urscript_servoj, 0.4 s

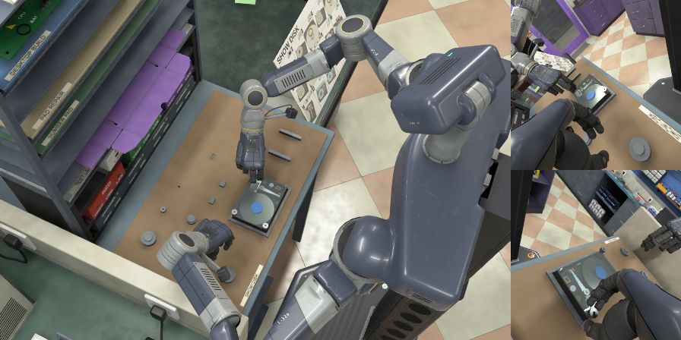R joints 36 70 -103 78 111 -63 -81, 425 -71 930, 0 0 -100, -40 92 0, 19, tips 13 29 124, 24 62 125, 7 64 126, -10 41 57, -22 42 51. L joints 63 78 -103 92 114 -67 -80, 403 202 984, 0 0 -100, 18 98 0, 24, tips 15 -27 124, 24 -66 125, 7 -66 125, -10 -40 66, -21 -39 60. Torso joints 692. Base. Camera 129 654 2359, 18 -45 -88, -91 -42 3
servoj([0.6301, 1.2293, -1.8007, 1.3658, 1.9387, -1.1042, -1.4206]) # right
rq_move(204) # right
set_thumb([0.013, 0.029, 0.124]) # right
set_index([0.024, 0.062, 0.125]) # right
set_middle([0.007, 0.064, 0.126]) # right
set_ring([-0.010, 0.041, 0.057]) # right
set_little([-0.022, 0.042, 0.051]) # right
servoj([1.0998, 1.3552, -1.7994, 1.6018, 1.9929, -1.1775, -1.4020]) # left
rq_move(191) # left
set_thumb([0.015, -0.027, 0.124]) # left
set_index([0.024, -0.066, 0.125]) # left
set_middle([0.007, -0.066, 0.125]) # left
set_ring([-0.010, -0.040, 0.066]) # left
set_little([-0.021, -0.039, 0.060]) # left
set_torso([0.692])
set_base([0.000, 0.000, 0.0000])

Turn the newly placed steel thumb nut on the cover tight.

servoj([0.2889, 1.2738, -1.7666, 1.0397, 1.9711, -1.5750, -2.1145]) # right
rq_move(194) # right
set_thumb([0.015, 0.028, 0.124]) # right
set_index([0.024, 0.066, 0.125]) # right
set_middle([0.006, 0.066, 0.126]) # right
set_ring([-0.010, 0.040, 0.062]) # right
set_little([-0.021, 0.040, 0.057]) # right
servoj([1.1015, 1.3549, -1.8002, 1.6041, 1.9921, -1.1766, -1.4018]) # left
set_thumb([0.016, -0.027, 0.124]) # left
set_middle([0.006, -0.067, 0.125]) # left
set_ring([-0.010, -0.040, 0.065]) # left
set_base([0.000, 0.000, 0.0001])
